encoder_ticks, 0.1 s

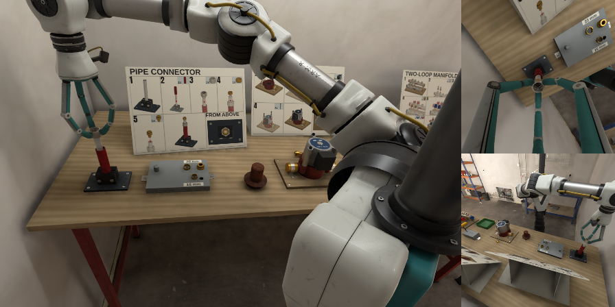R joints 120 -3 -116 42 -54 91 47, 661 100 186, 0 0 -100, -99 14 0, 23, tips 0 -18 199, 15 9 199, -15 9 199. Torso joints 274. Camera 52 263 547, 52 -61 -60, -72 -69 9
3411,2016,724,2520,1430,3086,2581,23,0,-18,199,15,9,199,-15,9,199,274

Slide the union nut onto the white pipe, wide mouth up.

3397,2023,721,2541,1422,3064,2590,8,0,-11,197,7,4,196,-7,3,196,274
